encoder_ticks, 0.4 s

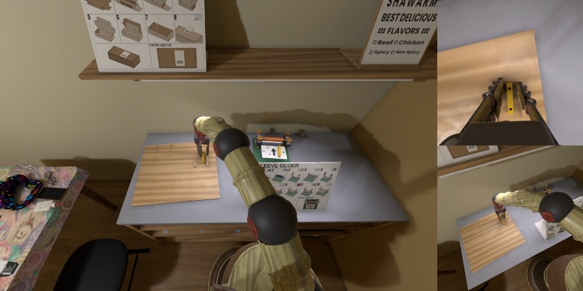R joints -36 53 21 54 0 51 28, 652 450 32, 1 0 -100, 14 -99 0, 32. Torso joints 268. Base. Camera 54 215 931, 60 13 -79, 22 -98 0
1640,2648,2292,2658,2046,2631,2367,32,268,0,0,2048

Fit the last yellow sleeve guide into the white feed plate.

1640,2648,2292,2658,2046,2631,2367,0,268,0,0,2048
